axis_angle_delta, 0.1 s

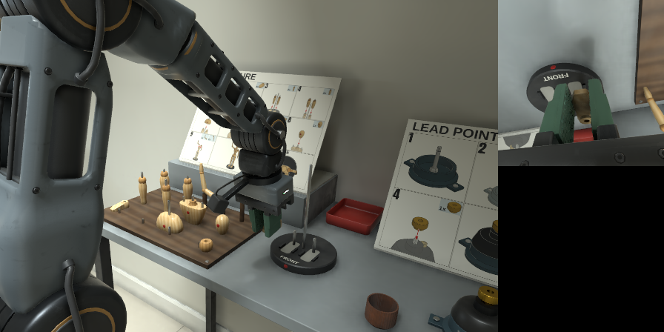R 446 29 80, 19 1 -98, -5 100 0, 19. Base. Camera -28 -338 387, 72 63 -31, 67 -75 3

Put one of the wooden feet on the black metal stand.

position: 1.2 -4.6 -0.6; rotation: -0.37 -0.05 0.93 1.2; gripper: 0.0
base: 0.0 0.0 0.0
